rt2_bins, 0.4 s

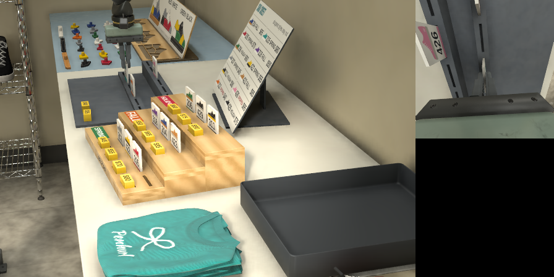R 619 311 74, 0 0 -100, -100 0 0, 4. Base. Camera 403 -1795 612, 20 91 -35, 97 -23 -2

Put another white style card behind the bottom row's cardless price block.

0 126 103 168 128 128 130 255 128 128 128
